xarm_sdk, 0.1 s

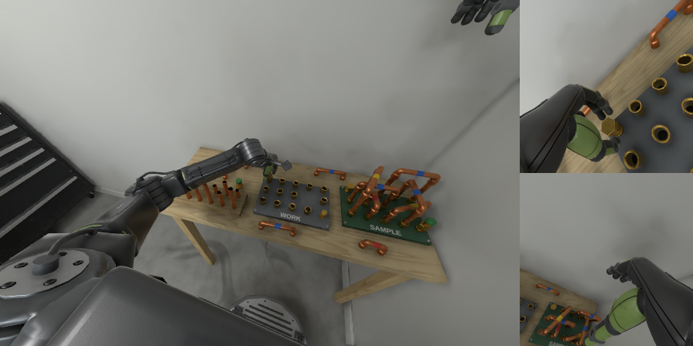R 551 -181 522, 0 0 -100, 100 -4 0, 96, tips 15 -12 123, 21 106 124, 4 106 125, -13 107 122, -28 104 102. L 551 139 39, 0 0 -100, -99 13 0, 37, tips 15 -21 124, 24 -72 125, 6 -72 125, -10 -41 65, -21 -39 60. Base. Camera 99 26 559, 64 22 -74, 32 -95 0
right.set_servo_cartesian([551.1, -181.0, 522.1, -179.7, 0.2, 87.9])
right.set_gripper_position(850)
right.move_thumb(15.0, -12.0, 123.1)
right.move_index(21.1, 105.6, 124.2)
right.move_middle(4.0, 106.3, 125.3)
right.move_ring(-12.5, 106.7, 121.6)
right.move_little(-28.1, 104.4, 102.2)
left.set_servo_cartesian([550.9, 139.0, 38.6, -179.9, -0.3, -97.3])
left.set_gripper_position(324)
left.move_thumb(15.4, -20.6, 124.1)
left.move_index(23.6, -72.4, 125.1)
left.move_middle(6.0, -72.1, 125.3)
left.move_ring(-9.8, -40.5, 65.4)
left.move_little(-21.4, -39.2, 59.5)
base.move(0.0, 0.0, 0.0)

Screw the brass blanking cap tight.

right.set_servo_cartesian([551.4, -181.1, 522.0, -179.7, 0.2, 87.9])
left.set_servo_cartesian([551.6, 139.2, 38.6, -180.1, 0.3, -75.6])
left.move_thumb(15.4, -20.0, 124.2)
left.move_index(23.4, -73.0, 125.1)
left.move_middle(6.0, -72.5, 125.3)
left.move_ring(-9.9, -40.9, 65.1)
left.move_little(-21.1, -39.0, 59.8)
base.move(0.0, -0.1, 0.0)
